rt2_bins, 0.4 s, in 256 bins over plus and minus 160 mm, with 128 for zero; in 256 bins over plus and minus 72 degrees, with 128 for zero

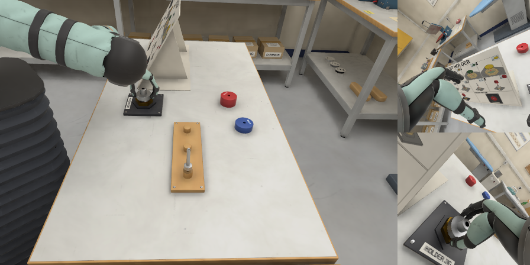R 413 -240 45, 1 1 -100, 71 -70 0, 44, tips 9 9 104, 20 66 105, 5 66 105. L 461 -82 332, 0 0 -100, -100 0 0, 81, tips 13 10 103, 18 -89 104, 3 -90 105. Base. Camera 20 -908 525, 54 55 -64, 74 -67 5

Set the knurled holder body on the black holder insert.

0 128 128 128 129 129 185 87 130 124 128 128 132 128 128 133 128 128 128 128 128 128 128 0 128 128 128 128 128 128 128 128 128 128 128 128
